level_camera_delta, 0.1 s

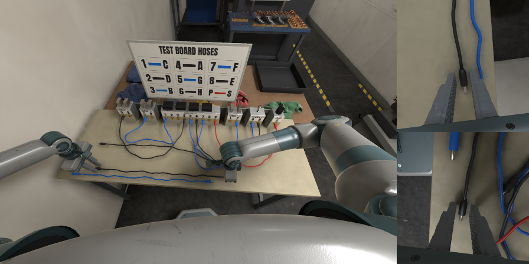R 154 735 226, 14 99 -1, 7 0 100, 23. L -527 736 271, 0 100 0, -6 0 -100, 23. Base. Head -5 56. Camera 763, 0 83 56, 100 0 0

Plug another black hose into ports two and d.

R499513500500500500500 L500513500500500500500 B500500500
